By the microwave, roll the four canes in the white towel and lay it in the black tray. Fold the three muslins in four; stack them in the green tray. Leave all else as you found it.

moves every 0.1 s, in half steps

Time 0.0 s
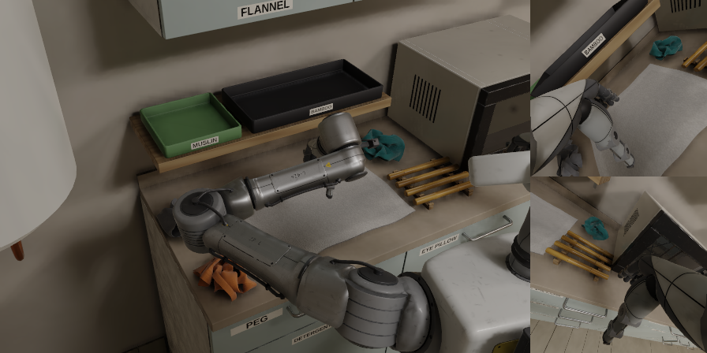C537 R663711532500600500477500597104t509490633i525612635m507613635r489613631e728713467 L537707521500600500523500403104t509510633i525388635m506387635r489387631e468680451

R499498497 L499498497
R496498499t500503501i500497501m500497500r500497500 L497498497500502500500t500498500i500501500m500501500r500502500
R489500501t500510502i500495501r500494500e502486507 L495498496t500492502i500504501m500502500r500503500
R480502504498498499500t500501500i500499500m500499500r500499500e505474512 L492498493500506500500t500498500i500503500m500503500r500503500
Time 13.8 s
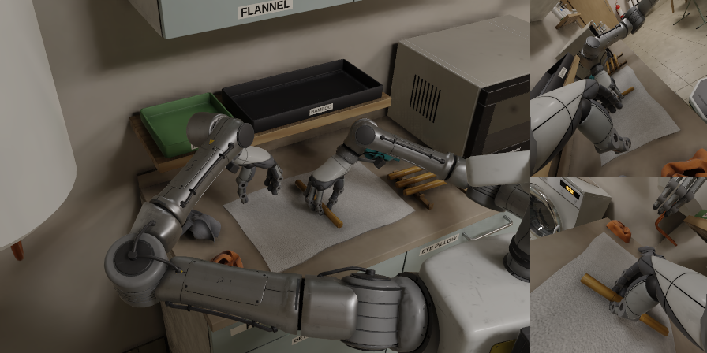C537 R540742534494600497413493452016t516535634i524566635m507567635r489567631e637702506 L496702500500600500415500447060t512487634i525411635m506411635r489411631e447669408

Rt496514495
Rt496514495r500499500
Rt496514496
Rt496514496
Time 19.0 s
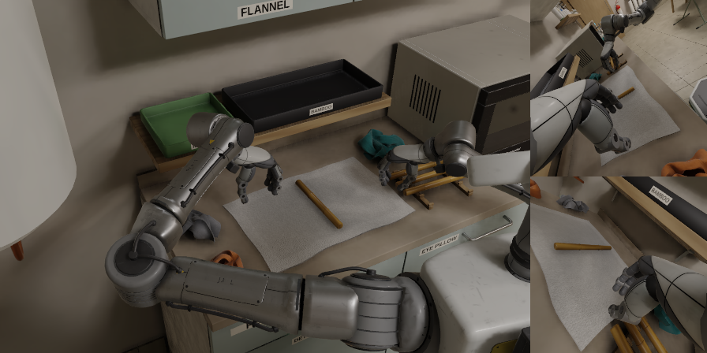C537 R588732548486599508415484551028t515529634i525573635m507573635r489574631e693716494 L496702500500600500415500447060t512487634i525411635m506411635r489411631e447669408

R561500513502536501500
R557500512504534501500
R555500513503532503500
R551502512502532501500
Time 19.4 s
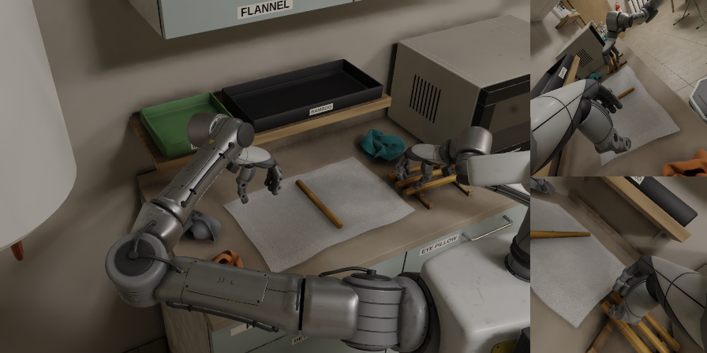C537 R600732551487598513432482571028t515529634i525573635m507573635r489574631e699719489 L496702500500600500415500447060t512487634i525411635m506411635r489411631e447669408

R547500511502530501500
R543498510502526501500
R539500508502522501500
R536500507502520501500
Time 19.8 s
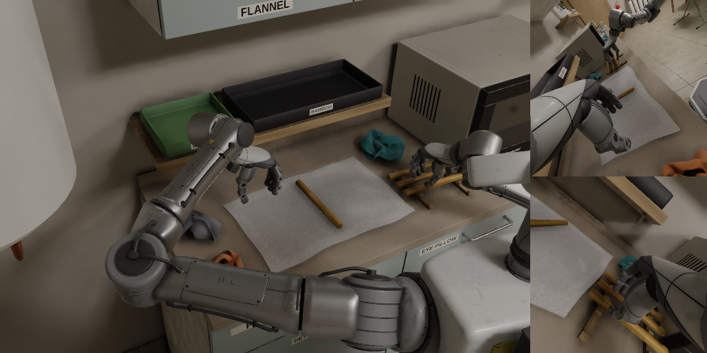C537 R611732554489598517449480584028t515529634i525573635m507573635r489574631e702722486 L496702500500600500415500447060t512487634i525411635m506411635r489411631e447669408

R528500505502518501500
R522500503501514498500
R516498503501510498500
R510498501500506500500
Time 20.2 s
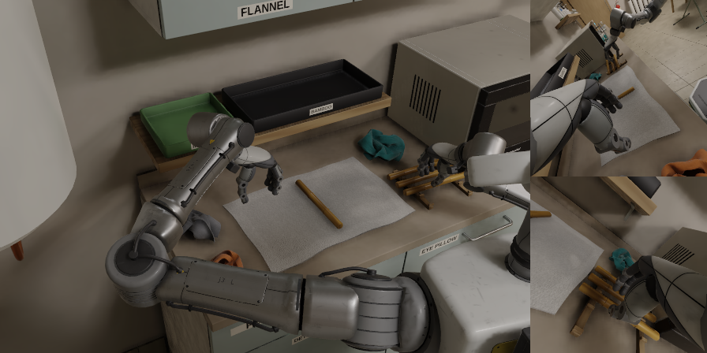C537 R616732556491598519458479589028t515529634i525573635m507573635r489574631e703723484 L496702500500600500415500447060t512487634i525411635m506411635r489411631e447669408

R504498499
R503498499
hold
hold
R501504498502500501500
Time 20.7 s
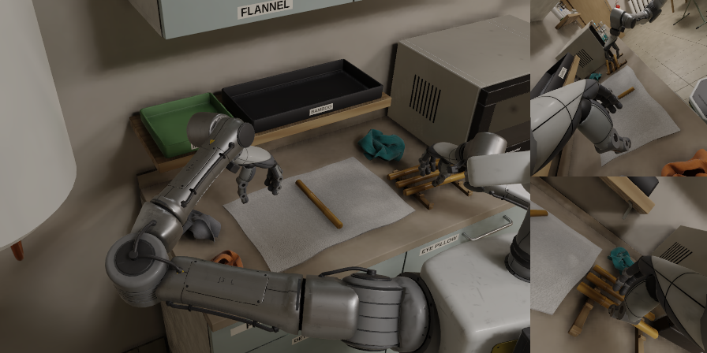C537 R616732556491598519459480589028t515529634i525573635m507573635r489574631e703723484 L496702500500600500415500447060t512487634i525411635m506411635r489411631e447669408

R501508498t500502500i500498500r500499500
R501514498502502501500t500499500i500499500
R503520497504502501500t500502500i500499500
R503524497t500507499i500496499m500498500
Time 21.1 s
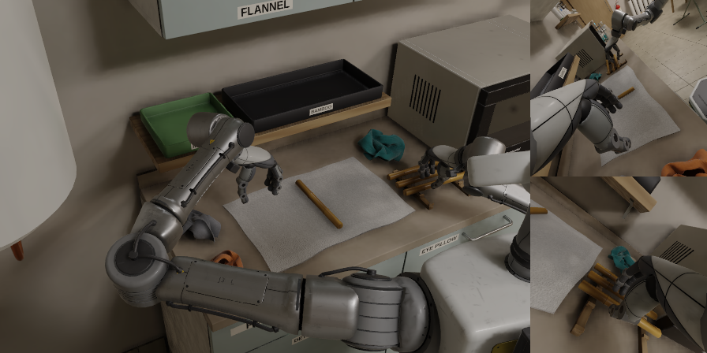C537 R616736556491598520460478589027t515529634i525571635m507573635r489573631e703725482 L496702500500600500415500447060t512487634i525411635m506411635r489411631e447669408

R503522499504502501500t500499500i501500500m500501500r500499500
R501516498t500502500i500498500m500499500
R501512498t499496501i500502500
R501506498i500502500
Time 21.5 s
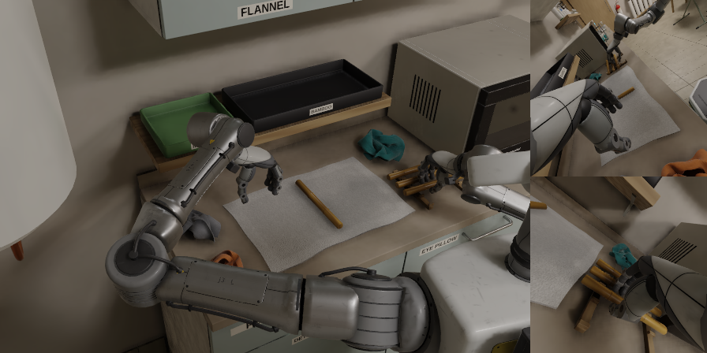C537 R616739556491597522461476589024t515532634i525570635m507572635r489572631e703728480 L496702500500600500415500447060t512487634i525411635m506411635r489411631e447669408

hold
hold
Rt500501500m500499500r500499500
Rt501504500i500496500m500496500r500496500
Rm500501500
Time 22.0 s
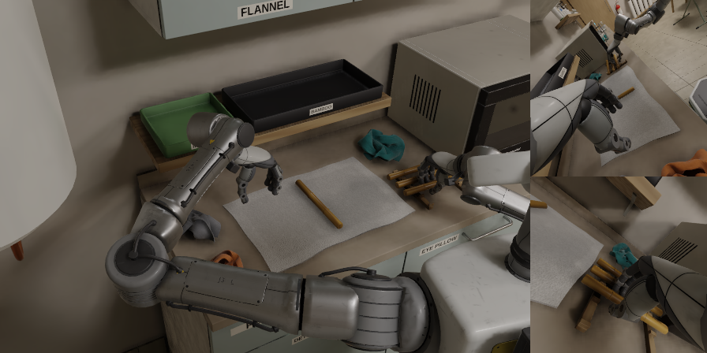C537 R616740556491597522461476589023t515532634i525570635m507570635r489570631e703728480 L496702500500600500415500447060t512487634i525411635m506411635r489411631e447669408

Ri500496500m500501500
R502498501i499501500m499500500
Rt500506498i499498499m500497499r500498500
Rt501512496i499495498m500495499
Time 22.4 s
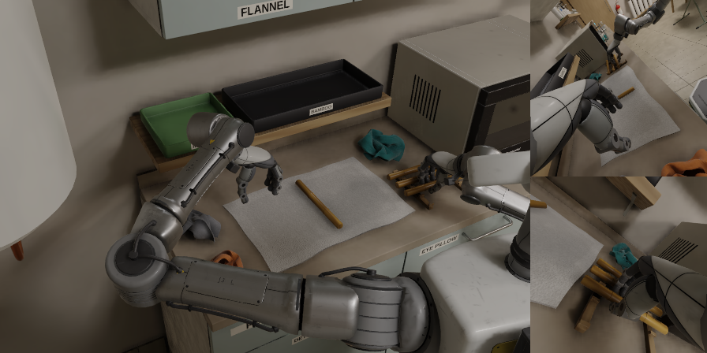C537 R616740556491597522461476589020t516534634i524569635m506570635r489568631e702728480 L496702500500600500415500447060t512487634i525411635m506411635r489411631e447669408

Rt501516495i499492498m500494499r500497500
Rt501513496r500497499
R501498498t500512497i499492498
Rt501513496m500495498r500497499
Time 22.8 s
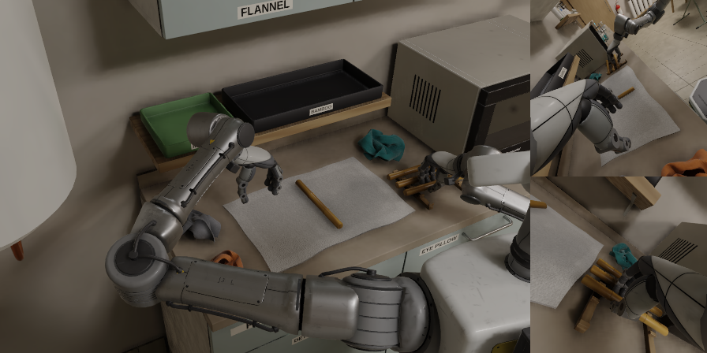C537 R616740556491597522461476589016t516536633i524568635m506568635r489566631e702728480 L496702500500600500415500447060t512487634i525411635m506411635r489411631e447669408

R500500500t501513496i499492498
Rt501514496m500495498
Rt501514496
Rt501514496
Rt500514496
Rt500514496
R500500500t500514496
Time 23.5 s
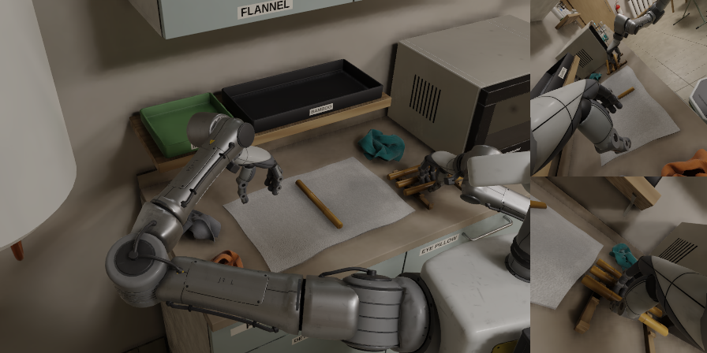C537 R616740556491597522461476589015t516537634i524567635m506568635r489566631e702728480 L496702500500600500415500447060t512487634i525411635m506411635r489411631e447669408

R500490500t500514496
R499478497t500514496
R499462496t500514496i500491498m500495499e501480515
R497456495t499506498m500495499e500474519
